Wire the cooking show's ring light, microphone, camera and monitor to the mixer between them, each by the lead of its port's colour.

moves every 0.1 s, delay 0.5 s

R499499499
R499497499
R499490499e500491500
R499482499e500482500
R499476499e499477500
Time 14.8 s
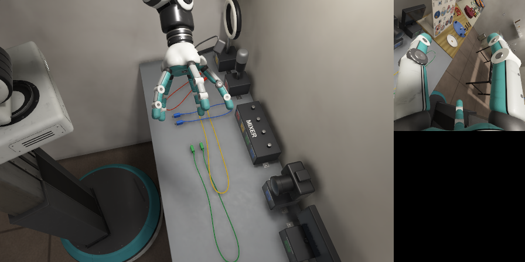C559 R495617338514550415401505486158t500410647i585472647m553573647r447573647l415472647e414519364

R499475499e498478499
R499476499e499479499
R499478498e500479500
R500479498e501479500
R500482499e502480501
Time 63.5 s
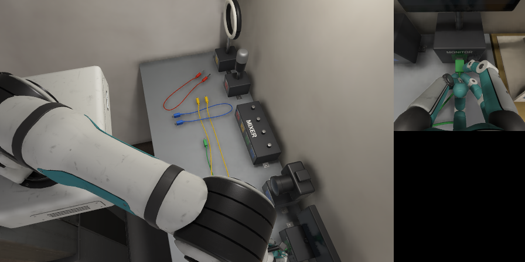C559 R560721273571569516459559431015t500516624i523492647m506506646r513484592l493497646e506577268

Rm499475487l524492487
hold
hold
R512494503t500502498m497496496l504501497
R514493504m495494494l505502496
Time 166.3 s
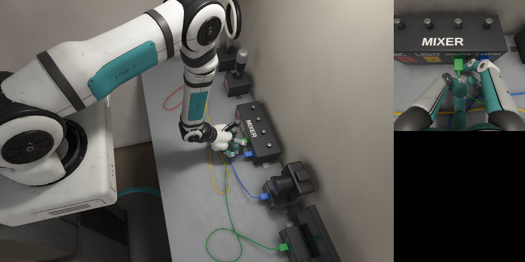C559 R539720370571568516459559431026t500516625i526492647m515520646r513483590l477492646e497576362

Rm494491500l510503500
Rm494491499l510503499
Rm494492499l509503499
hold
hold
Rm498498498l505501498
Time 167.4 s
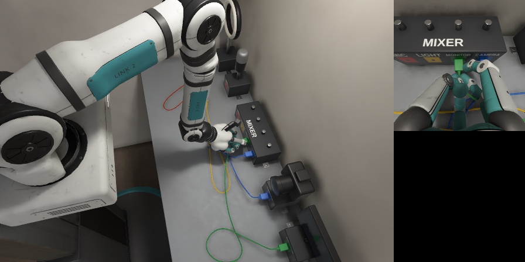C559 R539719370571568516459559430015t500516624i524492646m505507647r513483591l491497647e497575362

R501498499m490490492l514505490
R503498500
R506498500
R509497501t500503497m499499499l501501499
R511496502t500503496m499498498l503500498
R512496503m499495497l505499497
R509498502m499492497l510497496
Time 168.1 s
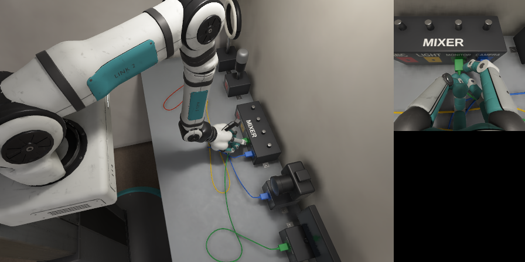C559 R539720370571568516459559430014t500516624i524492646m505506646r513483590l493497646e497575362

Rm499489496l514495495
Rt500502498m499487495l518493493
hold
R510498503
R513496503
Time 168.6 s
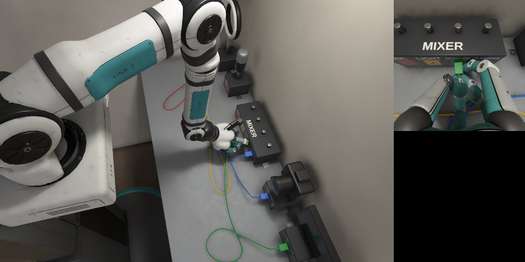C559 R540719370571569515458558430015t500517623i524492646m503508646r513483591l490500646e497574361

R515495504
R515497504t500503498m499498499l504499498
R514499503m499496497l507497496
R509500502m500494495l510495494
R502500500m501490494l514492492
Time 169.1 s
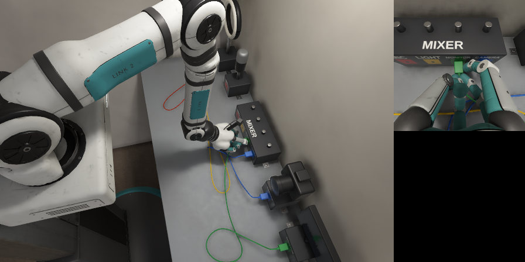C559 R540719370570570515458558430014t500516624i524492646m505506647r513483591l492499647e497574361

R498501499m501488493l518491490
R495501498t500502497m500488494l520491489
R496500498
hold
R499499498m495507503l492510504
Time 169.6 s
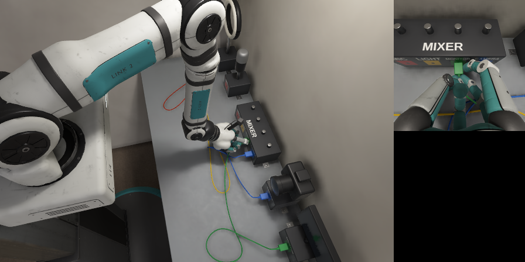C559 R540719370570569515458558430015t500517624i524492646m503508646r513483591l490501647e497574361

Rl488512507
hold
Rm499500500
Rt500503497
Rt500503496
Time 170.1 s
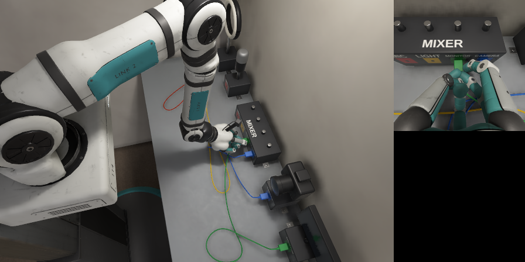C559 R539719370571568516459559431014t500516624i524492646m507498642r513483591l506486638e497575362

R498499499
hold
Rt500502497
hold
Rt500502498
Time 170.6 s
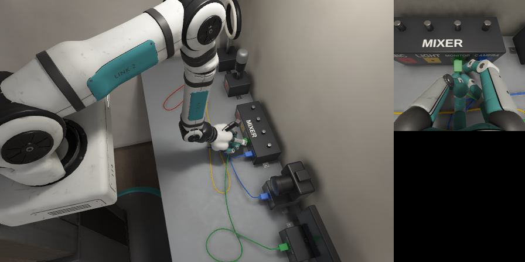C559 R539719370571568516459559430015t500517624i524492646m505507646r513483591l496496645e497575362

hold
R501501500
R504504501
R507504502l498502500
R509501502l497504501
R512498501l496505501
R515497502m499495498l496504502
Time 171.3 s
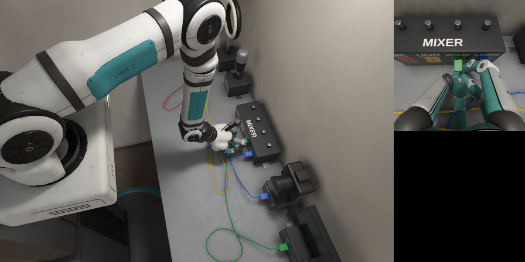C559 R539719370571568516459559430015t500516624i524492646m505507646r513483591l495497645e497575362

R515498502t500503497m500491497l497501503
Rm503485496l501498503
Rm505479493l504494502
R513500503501500498500m503477491l504491502
Rm502475488l504488501
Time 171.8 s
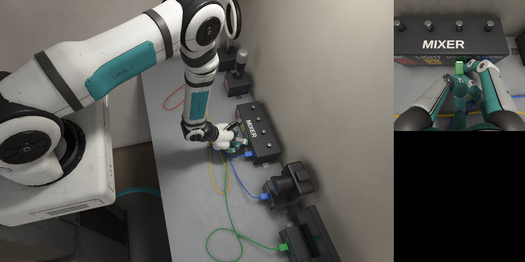C559 R540720371571569516459558430016t500517623i524492646m502510646r513483591l493501645e497575361

hold
R512498503
R507496503t500502498m504496499l491509500
R501496501m507495500l485513502
R495499499m509494500l485513502
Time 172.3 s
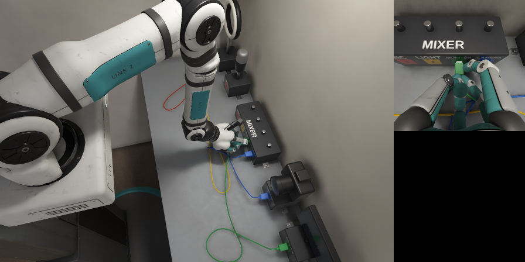C559 R540720371570570516458558430016t500517623i524492646m502509647r513483591l497498645e497575361

R493500497m510490498l482512502
R496500498m507489498l486512502
Rt500503497m498498499l500500501
Rt500503496m494504500l509493500
Ri499501500m493506500l512491499
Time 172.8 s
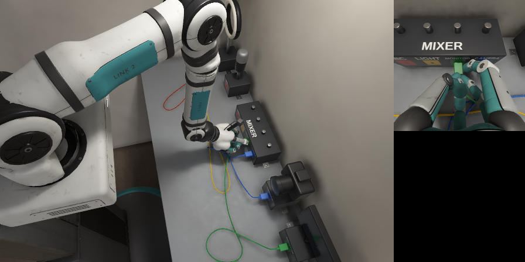C559 R540719370571569516459559430015t500517623i524492646m503508646r513483590l496497644e497574361

Rm496505501
Rt500502497m498503501l505498499
Rl503499499
R499498499t500502498
hold
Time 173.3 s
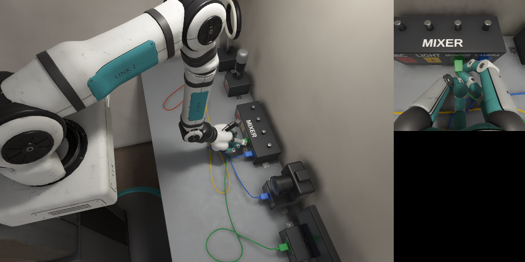C559 R539719370571568516459559430014t500517623i524492646m507501644r513483591l487502647e497575362

hold
R499499499t500502498
hold
Ri502499501m503506501l494498501
Rm505509501l490496501
Rt500503497i502499500m506509501l490496501
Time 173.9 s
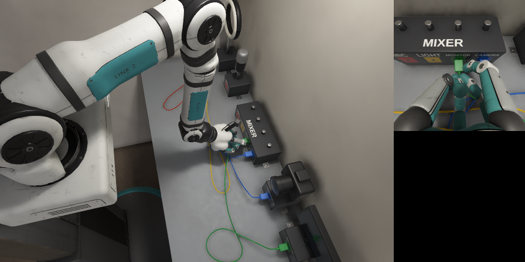C559 R539719370571568516459559430014t500516624i523493646m505505646r513483590l493498646e497575362

Rt500503496i501500500m506509500l490496500
Rm506508500l491497500
hold
Rt500502497
Rt500502498
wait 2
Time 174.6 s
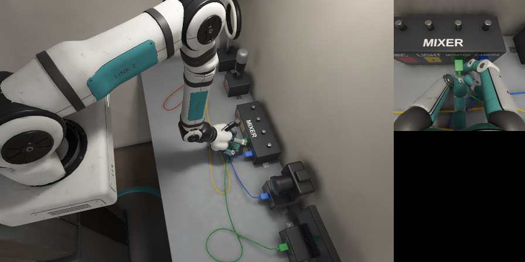C559 R539719370571568516459559430022t500517623i525492647m511515646r513483591l482494646e497575362

R504500500500499499500t500502498
R509500500500498499500
R511500501500498499500
R510500501501498499500t500503497
R505500500
R502499499
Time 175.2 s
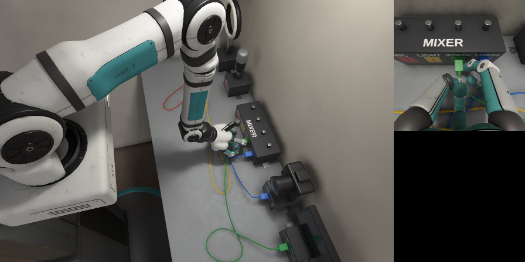C559 R539719370571568516459559430026t500516624i525492647m514520646r513483591l477492646e497575362

hold
Ri503498501
Ri501498501m494491500l510504500
Ri500499500m489486493l517506493
Ri500499501m487483488l521507488
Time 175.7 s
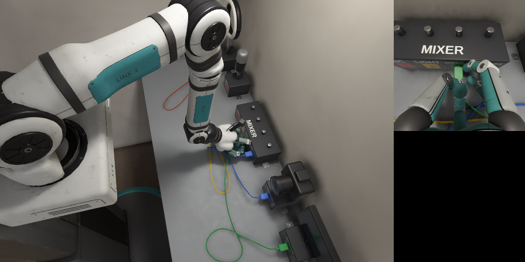C559 R543720371572567519462560429025t500516625i524493646m514520646r513483590l477492646e499576359

Ri491502501m487483487l520507487
Ri489501500m486484486l520508486
Ri489501500m485486486l519509486
Ri496501499m484487486l519510486
Ri500501499
Ri503501498
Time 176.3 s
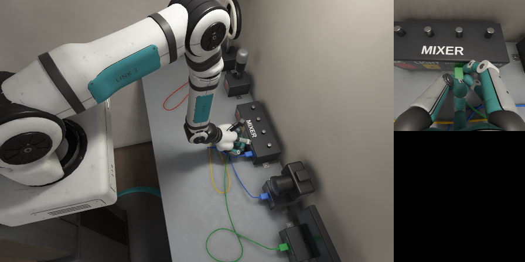C559 R544720371572567519462560430019t500516625i523493646m510511644r513483591l485494645e499576359

Ri505501498
hold
Ri501499501
hold
R499499499
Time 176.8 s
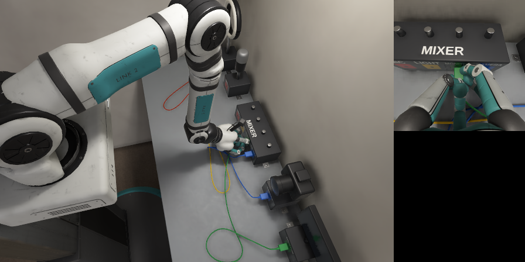C559 R544720371572567519463560430019t500516624i515494647m510510643r513483591l485493644e499576359

R498499499
R496499498
R495499498
R494499497
hold
hold
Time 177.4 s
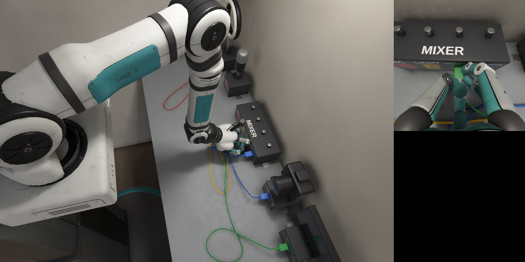C559 R544720371572567519463560430019t500516625i518494646m510510643r513483590l486493644e499576359

R498499498
R501499500
R503499500
R504498500
R506498501
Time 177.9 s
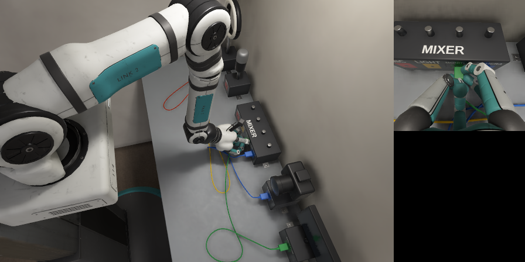C559 R543720371572567519463561430019t500517624i518494646m511510643r513483591l486492644e499576359

R507498501
hold
hold
Ri501500501
Ri501499502
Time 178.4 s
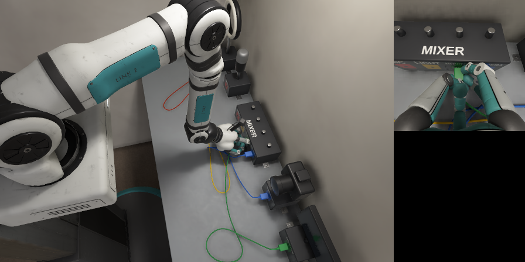C559 R544720371572567519462560429019t500516625i518494646m510511643r513483590l485493644e499576359

hold
R506498501i502498502
R508497502i503498502
R509497502i504497502
R510497502
R510497502
R511498502
hold
Ri504497501
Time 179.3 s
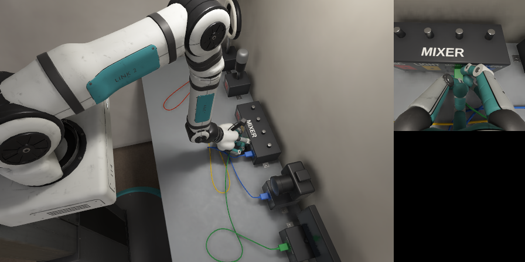C559 R544720371571568519462560429019t500516624i516496647m508512643r513483591l484495644e499575359

Ri506494502
Ri508492502
Ri511489503
R507499501i513487505
R504499501i515485506
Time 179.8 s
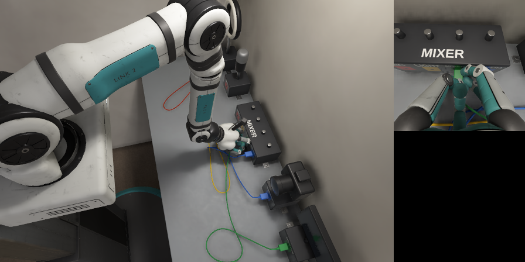C559 R545719371571568519462559429019t500516625i515497646m506513642r513483590l482495645e499575358

R502499500
R500499499
R500499499
hold
hold
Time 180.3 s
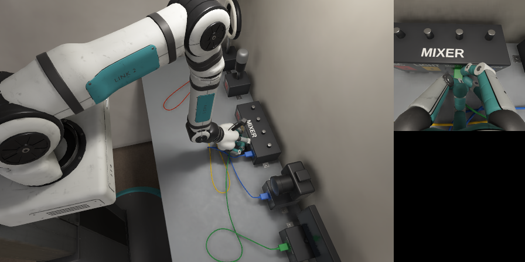C559 R545720371571568519462560429019t500516624i516495645m507512642r513483591l483494645e499575359

Ri505499500m493495493l510506493
Ri512497500m506509499l490498499
Ri510498498
Ri512496500m506509499l489498499
Ri515494502m507509499l492498501
Ri515492506m505506500l499499501
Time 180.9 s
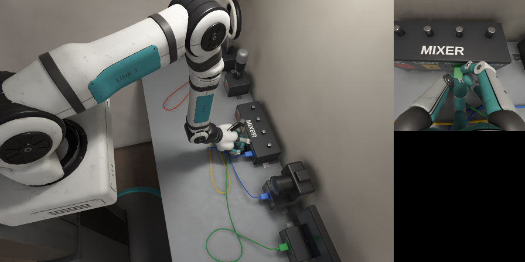C559 R544720371572567519462560430018t500517624i518492646m509510642r513483591l485492644e499576359

Ri509493505m503503501l502500501
R502498500i501494504m500501501l504500501
Ri496495503
Ri492495502
Ri492495502
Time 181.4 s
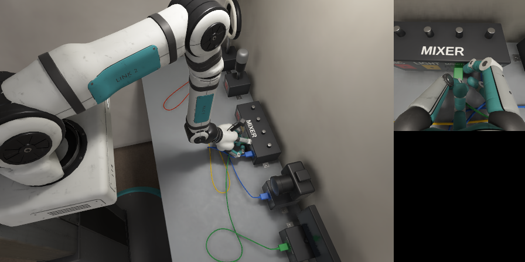C559 R544720371572567519462560429027t500516624i525492642m516520640r513483591l473490643e499576359

Ri498495503
R499497500500499500500i507496505
R494490498500496500500i517497505
R488483496500493500500i518501503
R482481498500489500500i515505500
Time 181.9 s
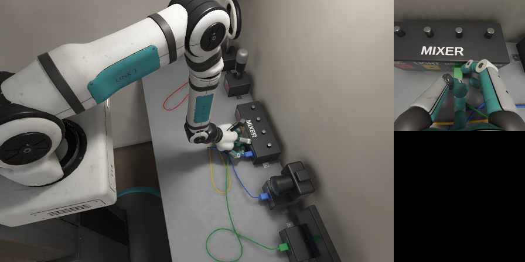C559 R544720371572567519462560430028t500516624i518490644m517523641r513483591l477489645e499576359

R480483503500485500500i506504499m499499503l500501501
R482488509500482500500i497501499m498497504l500502502
R484493513501481500500i493499499m497496503
R486496516501481500500m498498503l500502501
R488498517500482500500
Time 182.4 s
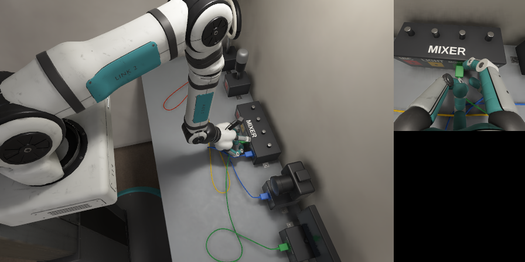C559 R541715371570567524468560427028t500516625i529489648m517523641r513483591l477490645e499573358

R488499517500482500500
R488499517500481500500
R489499517501481500500
R490499518501482500500
R489500518500482501500
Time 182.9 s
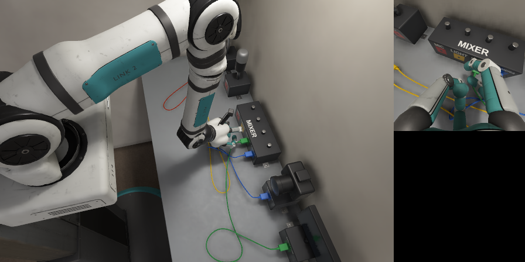C559 R532711378559567545493560420026t500516624i527491647m515520645r513483591l477492647e501568354

R488501518500482501500
R489501518501482500500
R488501518501481500500
R489502518500481500500
R489502518500482500500
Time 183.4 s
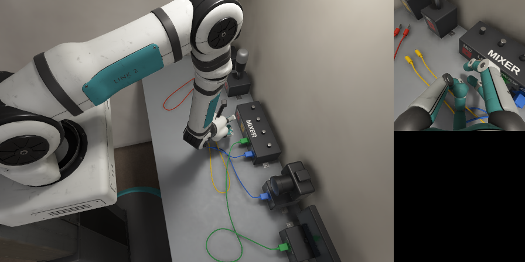C559 R525711389541567562520560422026t500516625i526491647m515520646r513483590l477492647e503567352

R489503518500482501500
R489503518500482501500
R489503518500482500500
R489503516501483500500
R493501509501489500500
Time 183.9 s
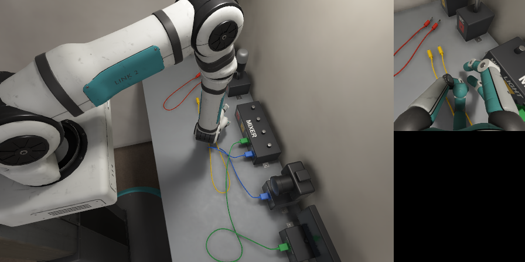C559 R519713400517567572545560434026t500517624i526491647m515520646r513483591l477492647e503569351

hold
R499499499
hold
Ri497501500m495493500l508503500
hold
